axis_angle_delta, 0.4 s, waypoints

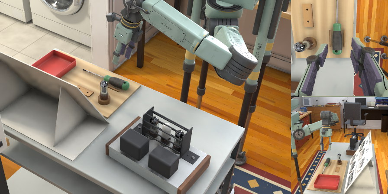R 528 -251 141, -2 -24 -97, -100 9 0, 46. Base. Camera 1631 356 1037, -69 -32 -65, -45 89 4

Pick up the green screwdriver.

position: 0.3 -0.1 -2.7; rotation: -0.98 0.14 -0.10 0.2
base: 0.0 0.0 0.0
